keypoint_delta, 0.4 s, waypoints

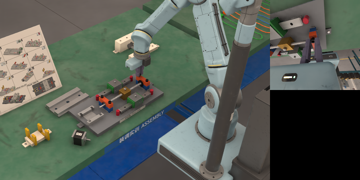R 74 1136 1518, 0 100 0, 72 0 70, 10. Base. Camera 1217, 3 63 77, 100 -4 0

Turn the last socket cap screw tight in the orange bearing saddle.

R503501498499500514495500483 B500500500
